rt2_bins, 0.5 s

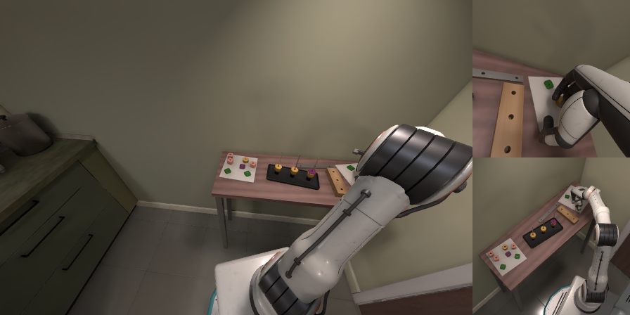R 402 -570 68, 0 1 -100, 70 -71 -1, 25, tips 23 34 154, 24 99 156, 8 62 105, -14 57 94, -30 56 85. Base. Camera 21 137 683, 71 -15 -69, -21 -98 0

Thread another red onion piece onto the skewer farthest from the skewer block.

0 101 44 108 129 129 92 209 128 128 128 128 128 128 128 128 128 128 128 128 128 128 128 128 128 128
